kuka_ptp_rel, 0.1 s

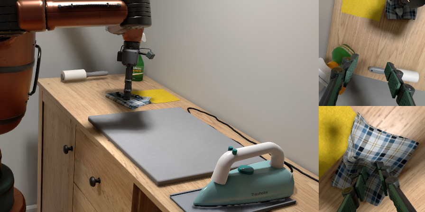R joints 96 34 -91 95 96 -76 -70, 594 -16 850, -4 -6 -100, -52 -85 7, 25. L joints 113 55 -92 89 114 -85 -36, 662 180 1067, 0 0 -100, -100 -1 0, 58. Torso joints 348. Camera -244 -1626 1431, 50 81 -32, 86 -49 10

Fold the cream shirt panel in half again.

R: PTP_REL {A1 0.02, A2 -0.48, A3 0.00, A4 -0.70, A5 0.19, A6 -0.13, A7 -0.30}
R: GRIP(10.2)
L: PTP_REL {A1 -0.01, A2 -0.04, A3 0.00, A4 -0.07, A5 0.00, A6 -0.01, A7 -0.03}
